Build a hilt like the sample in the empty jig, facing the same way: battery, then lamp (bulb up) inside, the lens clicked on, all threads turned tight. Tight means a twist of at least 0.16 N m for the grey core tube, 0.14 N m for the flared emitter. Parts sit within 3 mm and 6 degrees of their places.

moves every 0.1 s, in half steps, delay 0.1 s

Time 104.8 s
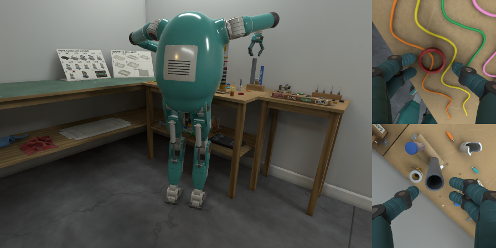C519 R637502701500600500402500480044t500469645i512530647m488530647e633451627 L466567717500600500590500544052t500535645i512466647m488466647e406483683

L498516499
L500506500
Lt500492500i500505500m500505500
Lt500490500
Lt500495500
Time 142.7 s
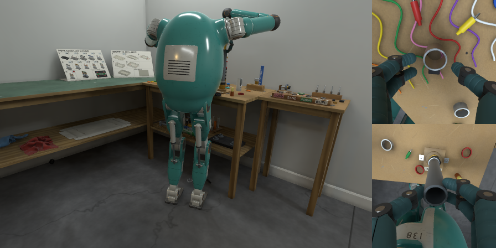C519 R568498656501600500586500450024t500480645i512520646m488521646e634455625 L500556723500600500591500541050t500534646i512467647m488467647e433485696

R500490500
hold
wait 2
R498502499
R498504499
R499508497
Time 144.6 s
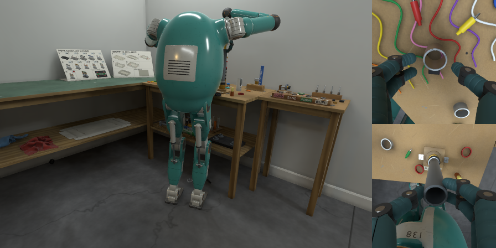C519 R568497656501600500586500450024t500480645i512520646m488521646e635455625 L500556723500600500591500541050t500534646i512467647m488467647e433485696

R500496500
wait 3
E501508
E505532
E510565
E515598
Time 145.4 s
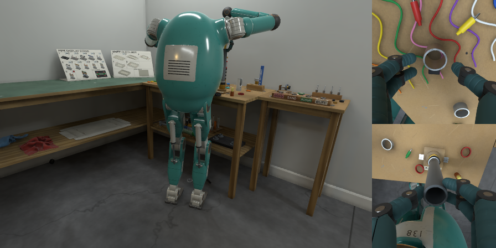C519 R568497656501600500586500450024t500480645i512520646m488521646e634454625 L500556723500600500591500541050t500534646i512467647m488467647e433485696

E517618
E518621
E515606
E511574
hold
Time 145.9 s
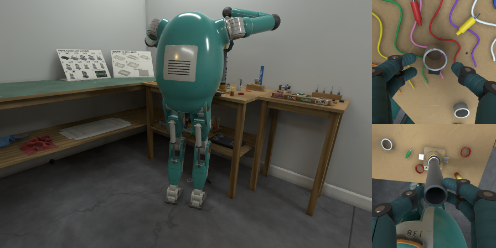C519 R568497656501600500586500450024t500480645i512520646m488521646e634454625 L500556723500600500591500541050t500534646i512467647m488467647e433485696

hold
hold
hold
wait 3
R500498503
R501498506
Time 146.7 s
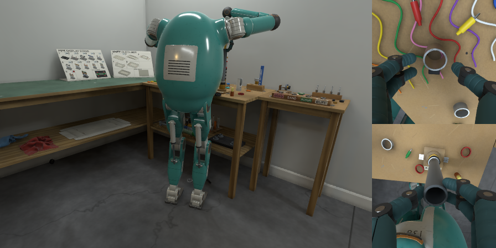C519 R568497656501600500586500450024t500480645i512520646m488521646e634454625 L500556723500600500591500541050t500534646i512467647m488467647e433485696

R501500506
R502500504
hold
hold
hold
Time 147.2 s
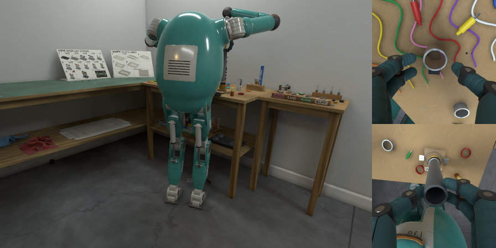C519 R569497657501600500586500450024t500480645i512520646m488521646e634455626 L500556723500600500591500541050t500534646i512467647m488467647e433485696

Ri500486496
R500500500
R503502502
R503504502
R502506501
R500508500
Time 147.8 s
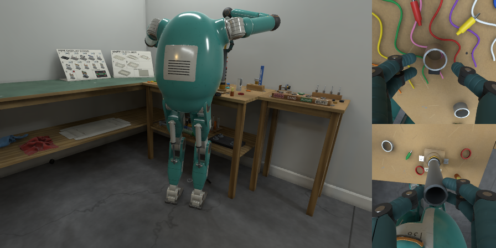C519 R569497657501600500586500449024t500480645i512520646m488521646e635455625 L500556723500600500591500541050t500534646i512467647m488467647e433485696

R500508500
R500508500
R500500500
hold
hold
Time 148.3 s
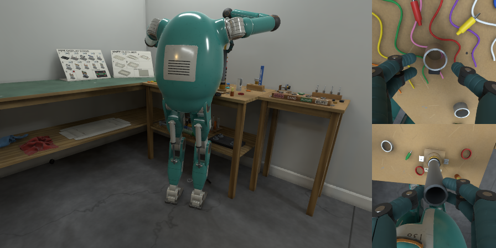C519 R569498657501600500586500450024t500480645i512520646m488521646e635456625 L500556723500600500591500541050t500534646i512467647m488467647e433485696

hold
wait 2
R500496500t500523490i500483494m500480493
R500494500t500526487i500480492m500478491
R498496499503500500500
R497498498504500498500
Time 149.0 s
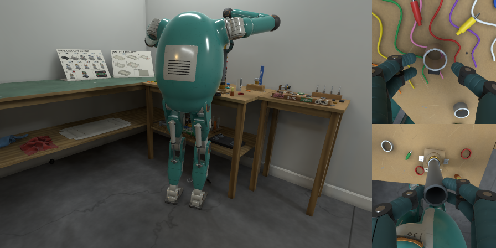C519 R569498657501600500586500450023t500480644i512520646m488521646e635455625 L500556723500600500591500541050t500534646i512467647m488467647e433485696

R498498496504500498500m500477490
R498498496504498498500t500527487i500479492m500476490
hold
hold
hold
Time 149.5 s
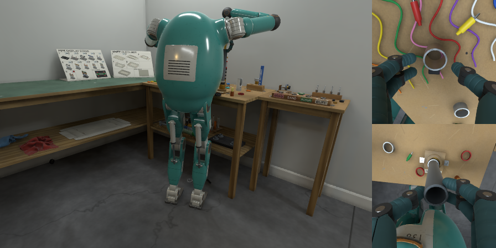C519 R569497656502600504587500450023t500481644i512520646m488521646e635455625 L500556723500600500591500541050t500534646i512467647m488467647e433485696

R500500500498500499500
hold
R499500502500500497500
R499500502500502497500
R499500502500502497500
hold
